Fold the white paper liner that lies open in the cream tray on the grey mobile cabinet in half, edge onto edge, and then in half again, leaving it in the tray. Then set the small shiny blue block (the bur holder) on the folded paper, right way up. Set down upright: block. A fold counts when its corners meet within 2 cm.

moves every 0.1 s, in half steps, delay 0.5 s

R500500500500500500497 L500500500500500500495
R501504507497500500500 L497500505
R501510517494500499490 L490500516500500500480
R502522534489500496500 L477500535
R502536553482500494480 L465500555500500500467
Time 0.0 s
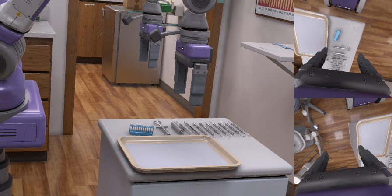C515 R532573515500600500471500596094e459495514 L508577626500600500471500596094e438495635

R503546570475500492500 L453500572
R505550579472500492491 L447500580500500500477
R506552583472500492500 L445500584
R506554583472500492491 L443500585500500500477
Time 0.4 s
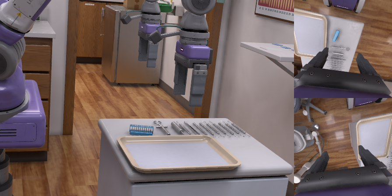C515 R532575519501600496471505596084e460495516 L506577630500600500471500596075e435494637

R506554583472500492500 L443500585
R505554581472500492491 L445500584500500500484
R506554580471500490500 L447500580
R506554580471500490490 L450500572501500502494
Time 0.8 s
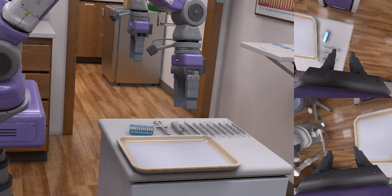C515 R533586535507597476472525593065e465496528 L495577647500600500471500596038e425490645

R506554580472500492500 L462500557
R505558576471500490500 L476500537
R504568559478500492500 L487500519
R501576536 L495500507
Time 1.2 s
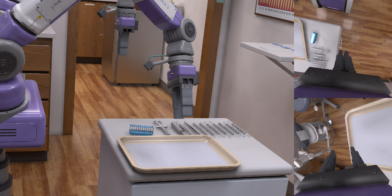C515 R535598553513589456474546585047e474504547 L483577665501600500471500596006e415488651

R501566514497500500500
R501546504
R501526502
R500510500
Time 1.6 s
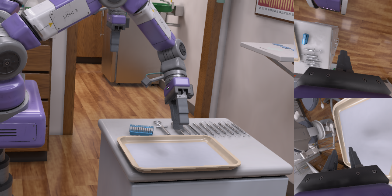C515 R536611569518577439478564574037e478520569 L477577674500600500471500596000e411488653

hold
hold
R500502500
R500512500
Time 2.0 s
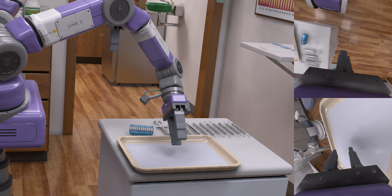C515 R536622571518576438478565573037e480528574 L477577674500600500471500596000e411488653

R499522498
R499528498
R500528500
R501516502
hold
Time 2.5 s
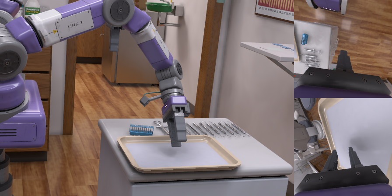C515 R536623571518576438478565573037e481529574 L477577674500600500471500596000e411488653

hold
R496508511
R492508525
R488508539
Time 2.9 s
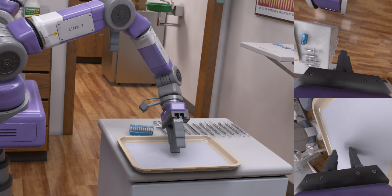C515 R536627571518576438478565573035e482532575 L477577674500600500471500596000e411488653

R486506545
R485506541
R488504533
R493496516
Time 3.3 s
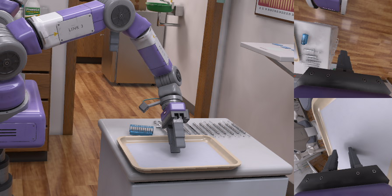C515 R535627573519576438478565573035e481532576 L477577674500600500471500596000e411488653

R498484510
R498464517
R495450535502498499500
R491454562502496496500
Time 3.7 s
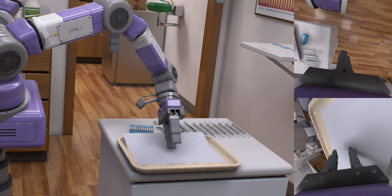C515 R533627581518576438478565573036e479534580 L477577674500600500471500596000e411488653

R489470581502496496500
R484484591500498497500
R481496588500498497500
R483518571500498497500
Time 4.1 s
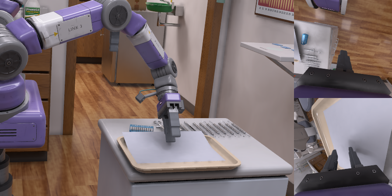C515 R532620586519577439478564573037e477531581 L477577674500600500471500596000e411488653

R488536546
R494538521
R500528503
R502514496
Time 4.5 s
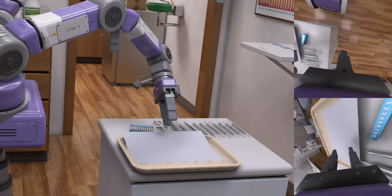C515 R529616605522577440478564573037e472536590 L477577674500600500471500596000e411488653

hold
hold
hold
R504504492
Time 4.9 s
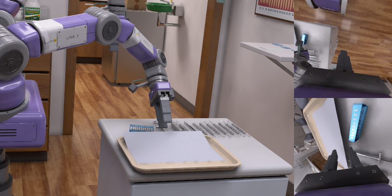C515 R527623611523576440478564573037e471545594 L477577674500600500471500596000e411488653

R506506482
R507508476e512488483
R505506478
R504504486
hold
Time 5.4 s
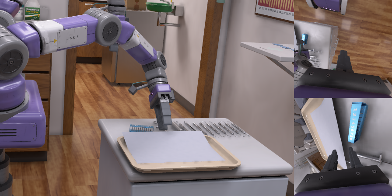C515 R527624610523576440478564573037e471545594 L477577674500600500471500596000e411488653

hold
R500500500500500500463
hold
hold
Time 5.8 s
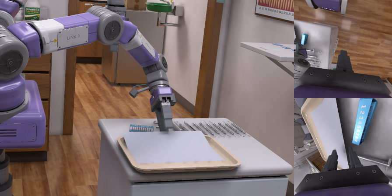C515 R529625606523576440478564573037e473543591 L477577674500600500471500596000e411488653

hold
hold
hold
hold
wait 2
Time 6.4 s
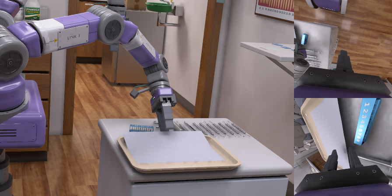C515 R529625605523576440478564573030e474543591 L477577674500600500471500596000e411488653

R502494496504500502500
R502488490510500502500 L502500499
R506476479517500504500 L505502488497500500500
R509466470524500507500 L512508474493498498500
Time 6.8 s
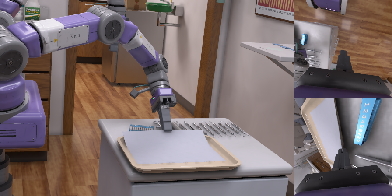C515 R529625605523576440478564573002e474543591 L477577674500600500471500596000e411488653

R512458464530500509500 L523514453491496495500
R511456463534500510500 L533520429486494493500
R513458459534500510500 L540524416482494491500
R514460457533500512500 L542528409481494492500
